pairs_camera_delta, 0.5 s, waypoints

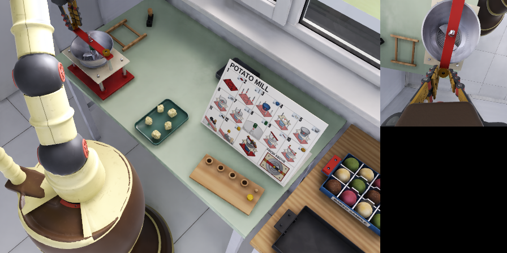R -479 -424 1468, -1 53 85, -50 73 -46, 27. Base. Camera 1254, 0 -53 -85

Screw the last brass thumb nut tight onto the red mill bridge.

position x=+0 y=+0 z=+0 rotation rx=-0.8 ry=+17.7 rz=+27.7 grip=-9 | base forward=+0 left=+0 turn_left=+0.0
